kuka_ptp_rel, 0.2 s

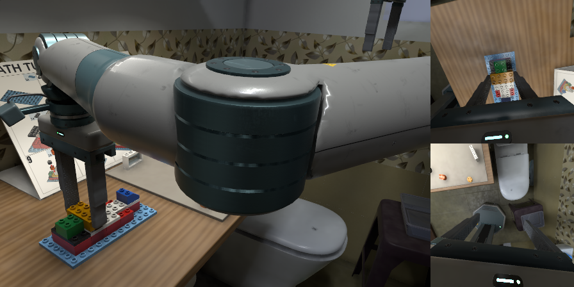R joints 123 41 -83 123 -53 99 -93, 406 -168 323, 0 0 -100, 0 -100 0, 128. L joints 79 80 -77 85 -92 92 -72, 519 660 55, 0 -1 -100, 97 23 0, 62. Torso joints 683. Camera 32 829 385, 66 -65 -38, -68 -73 5

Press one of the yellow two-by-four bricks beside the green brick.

R: PTP_REL {A1 -0.06, A2 -0.22, A3 -0.08, A4 -0.23, A5 -0.08, A6 0.03, A7 -0.04}
L: PTP_REL {A1 -0.80, A2 -0.20, A3 -0.27, A4 -0.43, A5 -0.02, A6 -1.03, A7 -0.23}
L: GRIP(52.5)
